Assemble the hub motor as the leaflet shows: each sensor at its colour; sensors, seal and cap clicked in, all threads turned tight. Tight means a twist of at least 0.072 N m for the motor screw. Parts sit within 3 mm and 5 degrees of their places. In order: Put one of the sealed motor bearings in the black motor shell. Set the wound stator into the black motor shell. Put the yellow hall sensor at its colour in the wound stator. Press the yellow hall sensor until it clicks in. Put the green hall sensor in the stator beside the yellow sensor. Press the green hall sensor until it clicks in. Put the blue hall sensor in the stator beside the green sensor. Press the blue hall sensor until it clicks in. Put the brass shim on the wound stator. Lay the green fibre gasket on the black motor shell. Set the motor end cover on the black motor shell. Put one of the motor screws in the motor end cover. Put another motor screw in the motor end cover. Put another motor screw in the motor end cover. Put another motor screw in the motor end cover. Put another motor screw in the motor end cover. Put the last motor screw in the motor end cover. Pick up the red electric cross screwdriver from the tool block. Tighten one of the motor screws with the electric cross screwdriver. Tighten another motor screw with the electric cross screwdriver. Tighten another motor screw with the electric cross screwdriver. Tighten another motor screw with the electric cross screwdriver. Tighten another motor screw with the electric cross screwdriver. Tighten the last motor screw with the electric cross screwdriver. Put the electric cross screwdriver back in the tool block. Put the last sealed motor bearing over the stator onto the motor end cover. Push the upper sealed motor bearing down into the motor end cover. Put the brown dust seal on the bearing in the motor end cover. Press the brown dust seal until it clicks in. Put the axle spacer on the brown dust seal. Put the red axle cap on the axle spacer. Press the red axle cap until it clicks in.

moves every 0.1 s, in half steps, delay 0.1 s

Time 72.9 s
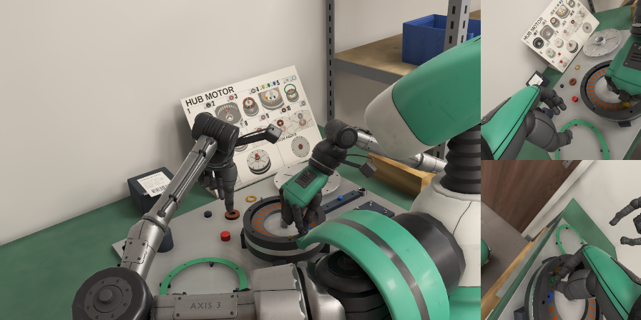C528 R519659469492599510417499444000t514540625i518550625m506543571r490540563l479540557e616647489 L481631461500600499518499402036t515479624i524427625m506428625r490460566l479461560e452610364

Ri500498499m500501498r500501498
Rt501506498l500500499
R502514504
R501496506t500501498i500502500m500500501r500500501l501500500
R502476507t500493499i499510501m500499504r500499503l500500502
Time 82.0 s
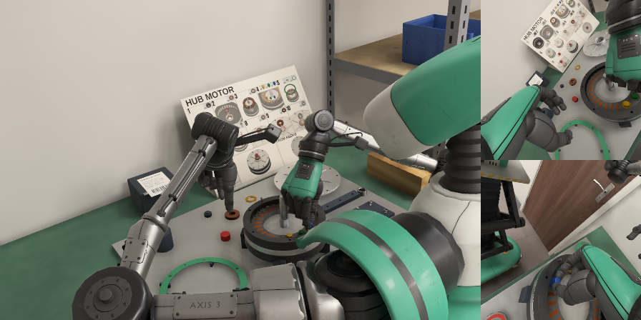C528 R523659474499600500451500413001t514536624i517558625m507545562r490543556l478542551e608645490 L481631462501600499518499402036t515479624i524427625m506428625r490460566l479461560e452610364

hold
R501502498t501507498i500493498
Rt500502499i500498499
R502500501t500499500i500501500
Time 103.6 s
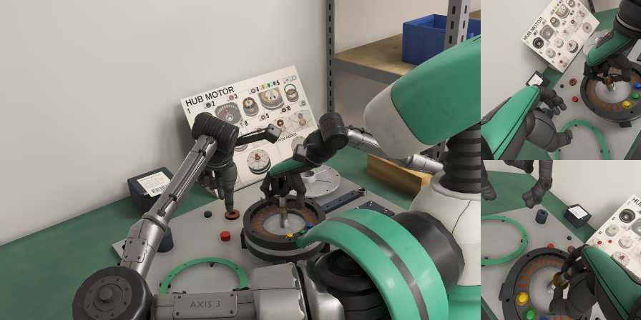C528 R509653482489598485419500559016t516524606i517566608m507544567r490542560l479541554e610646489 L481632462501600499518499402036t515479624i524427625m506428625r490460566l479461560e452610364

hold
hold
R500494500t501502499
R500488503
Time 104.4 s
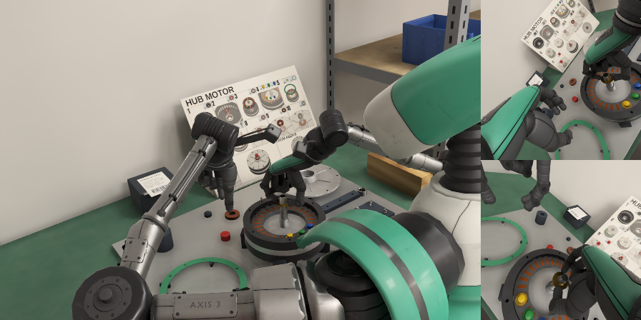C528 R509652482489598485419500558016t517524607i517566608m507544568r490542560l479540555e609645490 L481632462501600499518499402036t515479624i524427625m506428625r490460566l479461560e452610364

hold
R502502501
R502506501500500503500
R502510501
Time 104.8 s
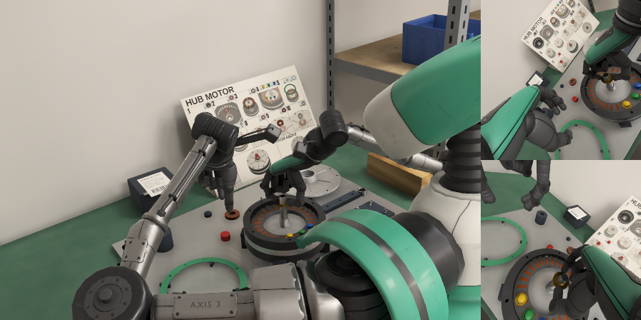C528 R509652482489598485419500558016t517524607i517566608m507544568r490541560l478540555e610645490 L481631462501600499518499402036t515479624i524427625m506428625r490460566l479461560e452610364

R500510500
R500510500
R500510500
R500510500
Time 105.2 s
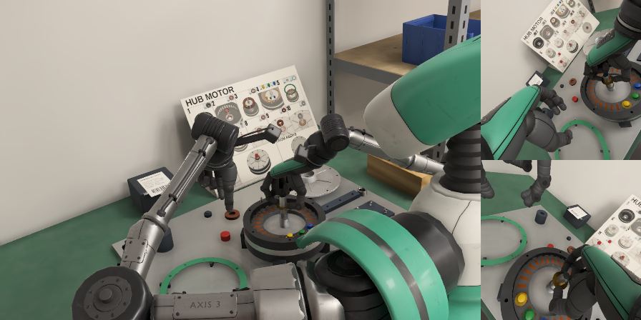C528 R509655482488598485419499559016t517524607i517566608m507544567r490541560l478540555e611646489 L481631462501600499518499402036t515479624i524427625m506428625r490460566l479461560e452610364

R500510500
R500510500
R500510500
R500510500l501501499
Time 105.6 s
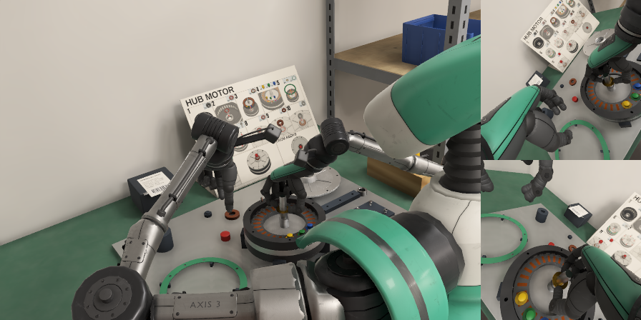C528 R509657482488598485419499558016t517524607i517566608m507544567r490541560l478540555e611647489 L481631462501600499518499402036t515479624i524427625m506428625r490460566l479461560e452610364

R500510500
R500510500
R500510500
R500510500
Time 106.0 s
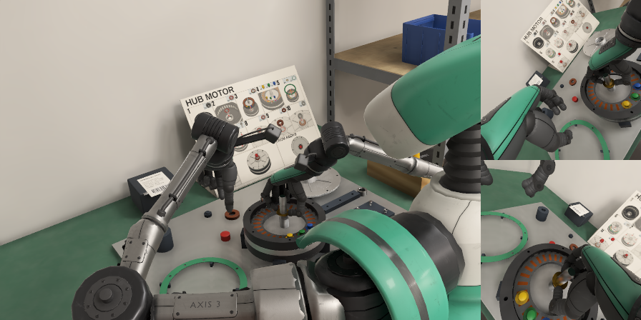C528 R509659482488598485419499558016t517524607i517566608m507544567r490542560l479541554e612648488 L481631462500600499518499402036t515479624i524427625m506428625r490460566l479461560e452610364

R500510500
R500510500
R500510500
R500510500
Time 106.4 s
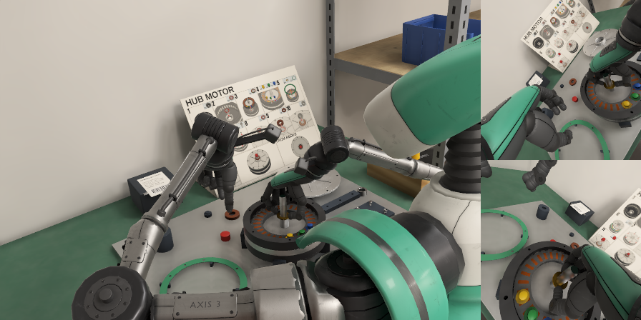C528 R509662482488598485419499558016t517524607i517566608m507544567r490542560l479541554e613649488 L481631462500600499518499402036t515479624i524427625m506428625r490460566l479461560e452610364

R500510500
hold
R500500500t500502499m500500499
Rt499502499r500500499
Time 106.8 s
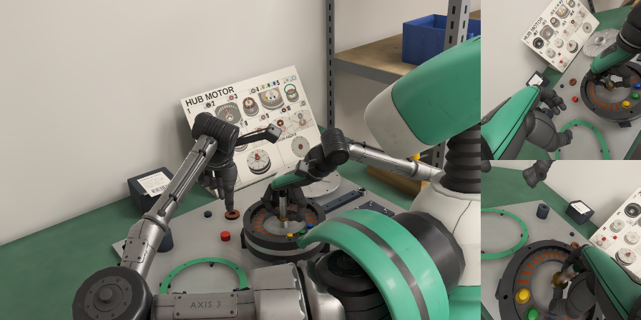C528 R509662482488598485419499558016t517524607i517565607m507544567r490542560l479541554e613649487 L481631462500600499518499402036t515479624i524427625m506428625r490460566l479461560e452610364

hold
Ri501496499
hold
R500500500
Ri500497499 Li500500501
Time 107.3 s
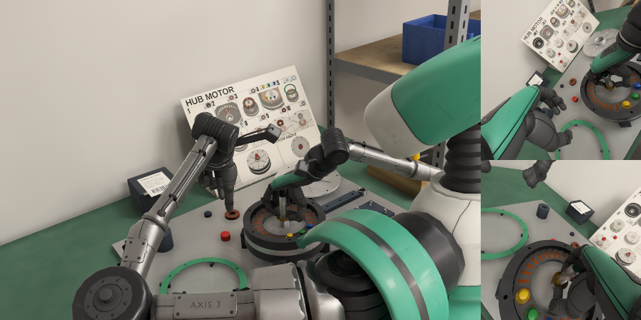C528 R509662483488598485419499559016t517524607i518565608m507544567r490542559l479541554e613649487 L481631462500600499518499402036t515479624i524427625m506428625r490460566l479461560e452610364

Lt500505501i499494502m500506497
Lt500516502i496482502m499518484
Lt500527500i495473499m499527466
Lt501527498i495475497m500522460
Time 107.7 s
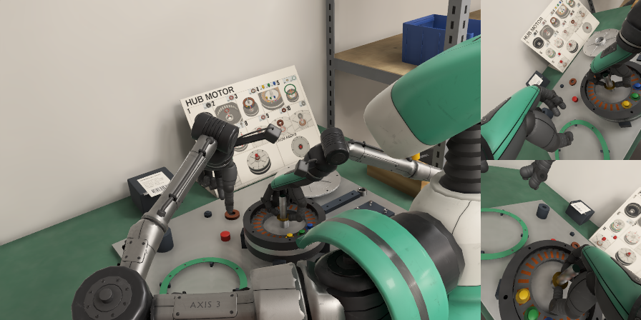C528 R509662482488598485419499558016t517524607i517566608m507544567r490542559l479541554e613649487 L481631462500600499518499402046t514489626i522415627m505441614r490460566l479461560e452610364

Lt501519497i495485497m501508471
Li496494498m501500484
Lm501500492
Lm500501496
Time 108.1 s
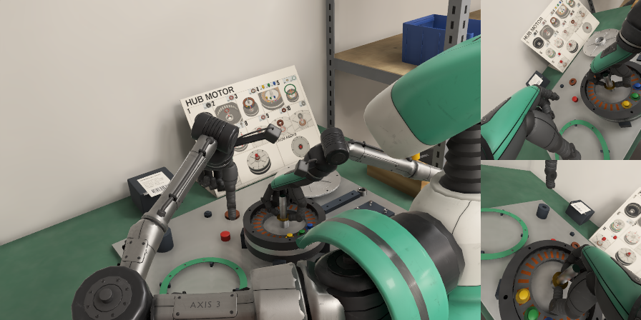C528 R509662482488598485419499558016t517524607i517566608m507544567r490542559l479541554e613649487 L481631462500600499518499402072t515512623i516395624m506455577r490460566l479461560e452610364

Rt500501499i501498499 L495500496t500497501i500504501
R501498498t500501500i500499500 L483504486500502500500t500491501i500509501
Rt500499500i500501500 L469512472501510498500t500486501i500512501
R500496500t500498500i500502500 L453528456501526496500t500487499i500510499
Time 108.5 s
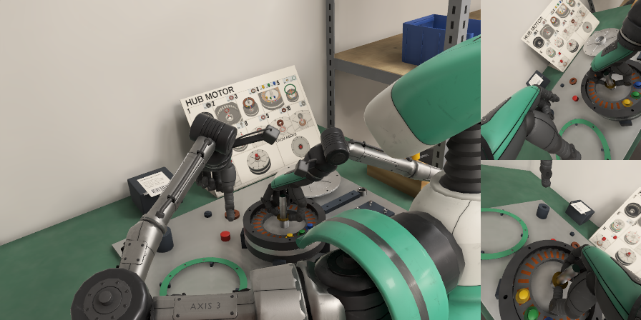C528 R510662482488598485419499559016t517524607i518566608m507544567r490542559l479541554e613649487 L478632460501600499517499401061t516506624i515403626m506456575r490460566l479461560e453611359

R498490499t499497500i499503500 L439544445499542494500t499489495i499511491
R498472499t499496500i499506500m500500501r500500501l500500501 L433556443499554492500t499489488i500512484
R500450500t499495500i499508500m500500502r500499503l500499502 L434566445500560490500t500489484i501511484
R500426500t500497500m500501504r500498503l500498503 L435572450499564492500t501491487i502510490
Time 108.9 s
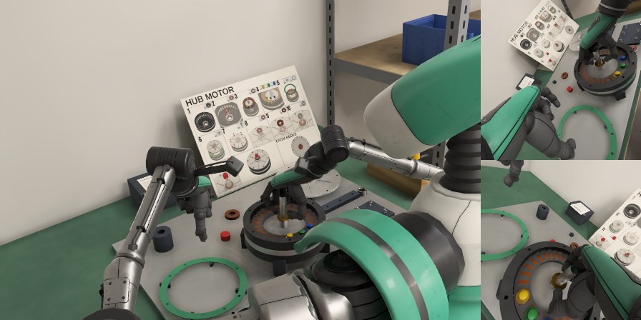C528 R509658482488598485419499559022t516520607i517571608m507544567r490541560l479541554e611647489 L466642448505600498484499401036t515489616i515420613m506456575r490460566l479461560e456613342

R502416504m499501505r500498503l501498503 L438576452499564492500t501489493i501510497
R509424515m500499505r500499503 L446582456498558493500t501490498i500505500
R519442534501500498500r500501503l500500502 L455582463497548495500t501495499i501505500
R536458563504500495500m500499502r500500502 L469572475497532497500
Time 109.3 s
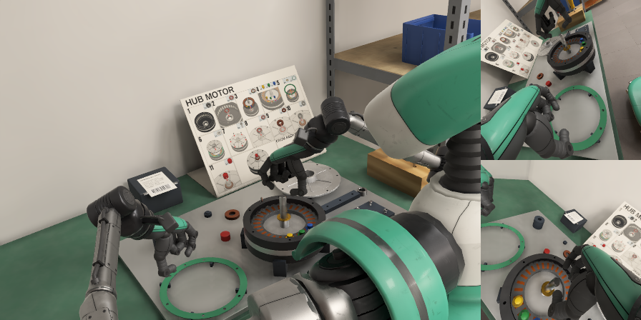C528 R511642485488598485419499558027t516518607i516575608m506544573r490539564l479538558e608641492 L453660438509599494444500417019t517477607i517429608m506456575r490460566l479461560e456617343

R551470589506500492500r500501502 L480560484498516499500
R560482604509500492500r500500501l500500501 L492544491500506500500
R561492605511500493500 L498528496t500499500
R560498606511500493500 L500512500
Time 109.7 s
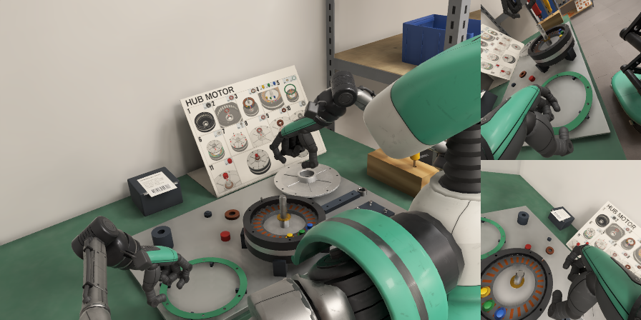C528 R523636507494599491419500559026t516518607i516575608m506544574r490540566l478539559e617636494 L450672435510599492435500424017t517477606i518432608m506457574r490460566l479461560e456619344

R560500606510500490500 L500504500t500497500
R560502606509500492500 Lt500499499i500503499m500500499r500500499l500500499
R557502598508500494500 Lt500501500i500501500m501500500l500501500
R548504583507500495500 Lt500499500i500501500m501500500
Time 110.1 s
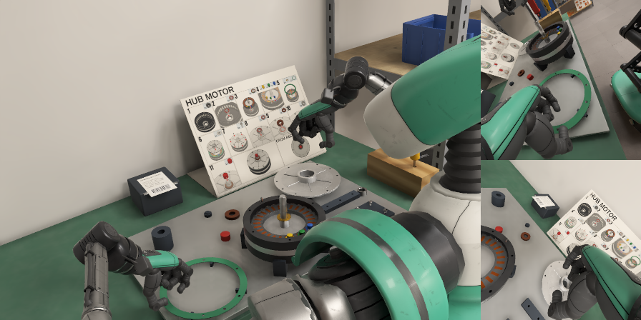C528 R535637527499600497419501558026t516518607i516575608m506544574r490540566l478539559e625633495 L449673435510599492435500424015t517475606i518433607m506457574r490460566l479461559e456619344

R538500567e522486502 Lt500499501i499499501m500500501
R527500546 Lm499500500
R517500530 Li500499500
hold
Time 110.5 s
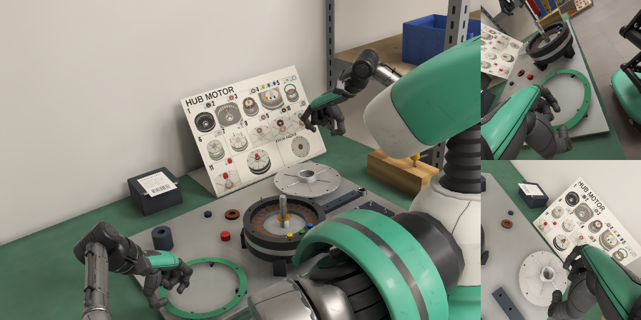C528 R542637541500600499419501558026t516518607i516575608m506544574r490540566l478539559e628631495 L450673435509599492435500424014t517474607i517432608m506457574r490460566l479461560e456620344

hold
hold
hold
R500500500 L497512500e498496506
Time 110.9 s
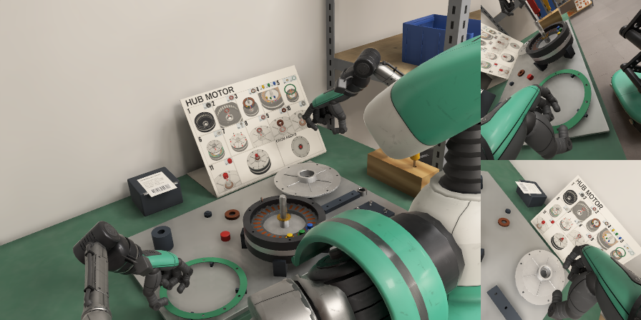C528 R542637541500600499419501558026t516518607i516575608m506544574r490540566l478539559e628631495 L449673435509599492435500424014t517474607i517432608m506457574r490460566l479461560e456620344

L494524501
L493534502
L494538501500502500500
L497532500
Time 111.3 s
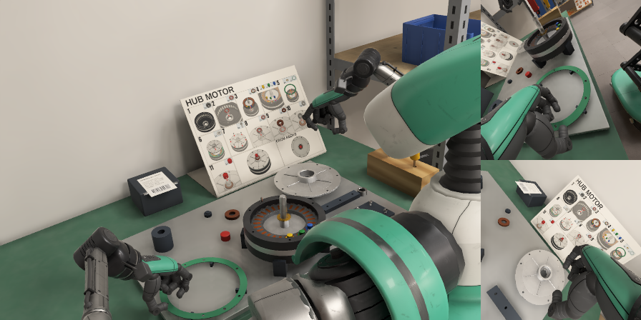C528 R542637541500600499419501558026t516518607i516575608m506544574r490540566l478539559e628631495 L448679435509599492435500424014t517474607i517432608m506457574r490460566l479461560e455621346

L500522500
L501512498
hold
hold
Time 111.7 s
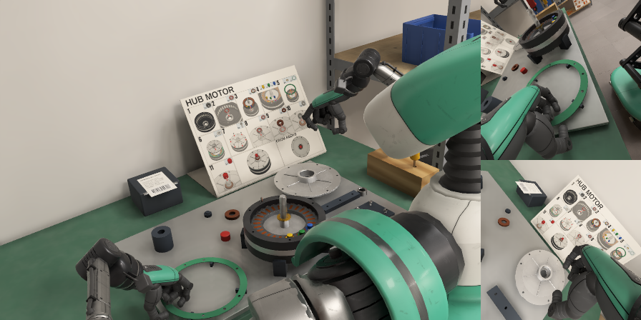C528 R542637541500600499419501558026t516518607i516575608m506544574r490540566l478539559e628631495 L448683435509599492435500424014t517474607i517432608m506457574r490460566l479461560e456622346

hold
Lt500495500i500505500
hold
Li501505500
Li501505500
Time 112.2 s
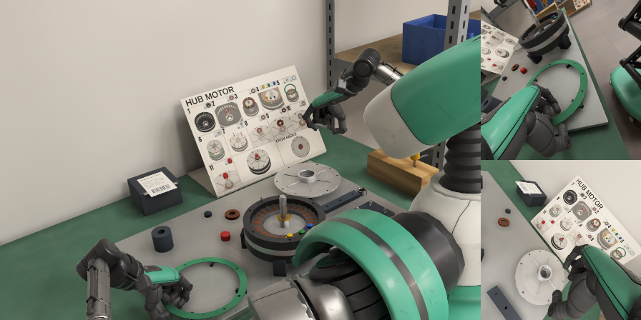C528 R542637541500600499419501558026t516518607i516575608m506544574r490540566l478539559e628631495 L448682435509599492435500424008t517470607i518436608m506457574r490460566l479461560e456621346

Li501505500
Lt500498500i500505500
Lt500497500i500505500
Lt501500500i500501500
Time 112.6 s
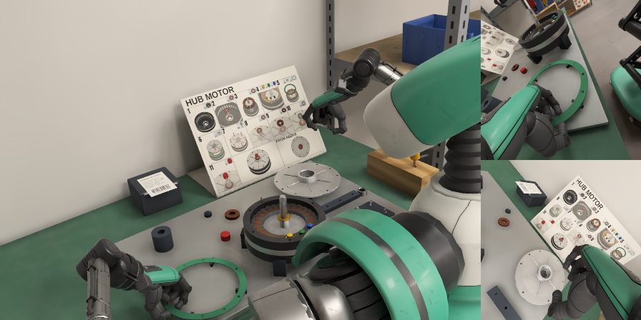C528 R542637541500600499419501558026t516518607i516575608m506544574r490540566l478539559e628631495 L448682435509599492435500424004t517468607i518441608m506457574r490460566l479461560e456621346

Lt501499498i501502498m500500499l500499499
Lt501496497i501504497m500500497r500500497l501500497
Ll501500497
Li500505499m500500497r500500497l501500497
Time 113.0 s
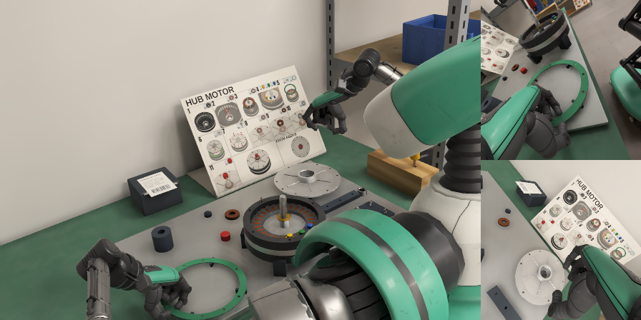C528 R542637541500600499419501558026t516518607i516575608m506544574r490540566l478539559e628631495 L448682435509599492435500424002t518467606i519442607m506457572r490460563l479461557e456621346

Lt500497499i500504499m500500497r500500497l501500497
Lm500500497
Lm500500497r500500497l500500498
L500492500
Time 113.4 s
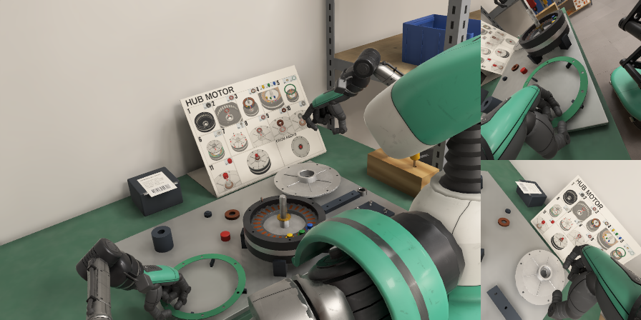C528 R542637541500600499419501558026t516518607i516575608m506544574r490540566l478539559e628631495 L448682435509599492435500424002t518467606i518443608m506457568r490460561l480461555e456621346

L500478500m500499498r499499498l500499499
L500460500
L500442500i501504498m500499498l500499499
L503428503m500499498r500499498l500499499
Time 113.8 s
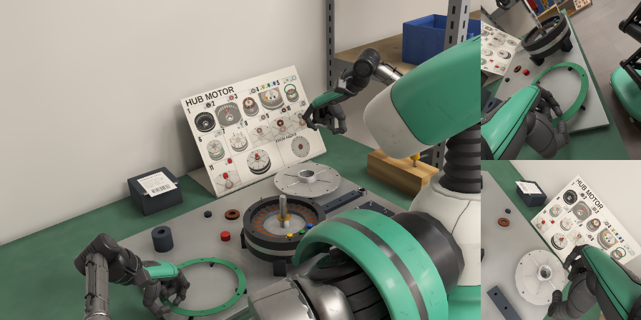C528 R542637541500600499419501558026t516518607i516575608m506544574r490540566l478539559e628631495 L448676435509599492435500424002t518466606i518443608m506456566r490459559l479460553e455620345

L507418504
L517414511m500500498l500499498
L529416518
L540424527r500499499
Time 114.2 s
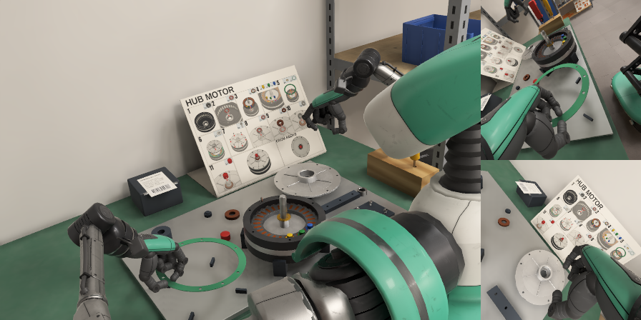C528 R542637541500600499419501558026t516518607i516575608m506544574r490540566l478539559e628631495 L452657437509599492435500424002t518466606i519443608m506455563r490458557l478459551e455617346

L549434535e493488528
L556444539499500502500
L563454544
L567464547
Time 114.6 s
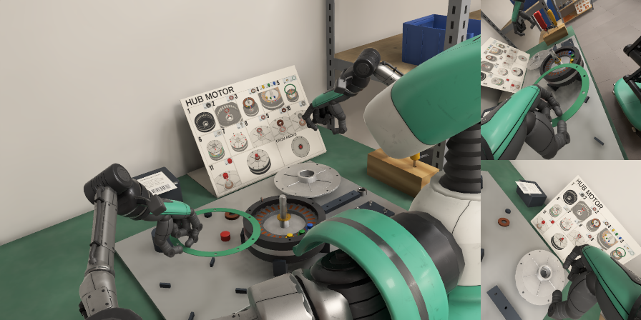C528 R542637541500600499419501558026t516518607i516575608m506544574r490540566l478539559e628631495 L461645444509599492435499424002t518466606i519443608m506455563r490458556l478459551e453615353

L570474550501500498500
L573484550
L575494551e498500550
L573508550e501502552
